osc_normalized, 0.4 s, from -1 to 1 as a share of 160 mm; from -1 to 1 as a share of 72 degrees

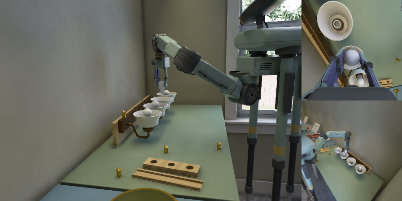R 613 -216 266, 0 0 -100, -82 58 1, 40. Base. Camera 678 1121 454, 0 -98 -21, -100 1 -5

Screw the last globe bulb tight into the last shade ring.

[0.000, -0.546, -0.163, 0.000, 0.000, 0.198, 0.37, 0.000, 0.000, 0.000]
